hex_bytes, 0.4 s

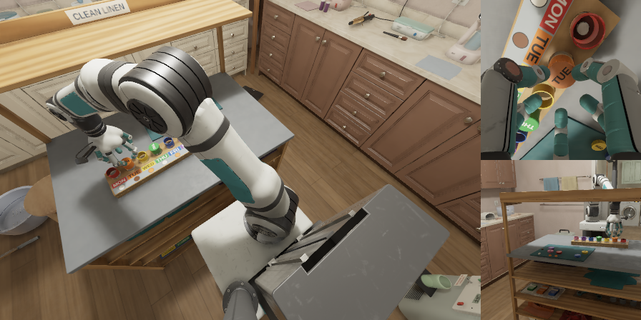R -446 578 376, 1 100 2, -28 -2 96, 51, tips 0 -34 147, 33 -11 147, 19 27 146, -20 28 147, -31 -10 146. Base. Camera 676, 0 85 52, 100 0 0

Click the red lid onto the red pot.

62CB4683979383575AAC78008008008008008008008008008008008007F180080A800800800
